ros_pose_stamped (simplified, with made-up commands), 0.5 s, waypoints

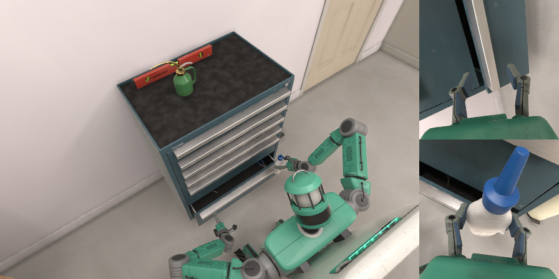R 490 -302 543, 77 27 -57, 33 -95 0, 74. L 440 233 427, 85 -20 -49, -50 0 -87, 66. Base. Camera -54 440 2039, 53 -25 -81, -53 -84 -8
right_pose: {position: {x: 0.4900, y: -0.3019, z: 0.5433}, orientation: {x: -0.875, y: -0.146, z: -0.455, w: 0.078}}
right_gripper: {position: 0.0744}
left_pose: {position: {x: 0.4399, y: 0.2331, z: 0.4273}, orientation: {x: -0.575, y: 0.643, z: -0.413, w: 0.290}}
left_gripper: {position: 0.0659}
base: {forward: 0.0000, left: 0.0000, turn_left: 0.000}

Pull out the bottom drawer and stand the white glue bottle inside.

right_pose: {position: {x: 0.4896, y: -0.3020, z: 0.5443}, orientation: {x: -0.875, y: -0.146, z: -0.455, w: 0.079}}
right_gripper: {position: 0.0689}
left_pose: {position: {x: 0.5050, y: 0.2188, z: 0.3914}, orientation: {x: -0.575, y: 0.643, z: -0.413, w: 0.290}}
